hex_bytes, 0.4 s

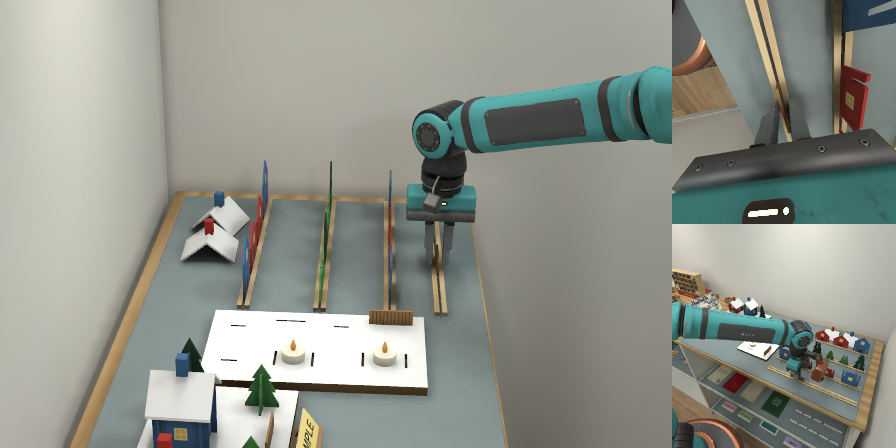R 186 857 1657, 0 100 0, -100 0 4, 16. Base. Camera 893, 1 44 90, 100 -2 0

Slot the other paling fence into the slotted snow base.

7FF8007B3800800800FFF800800800
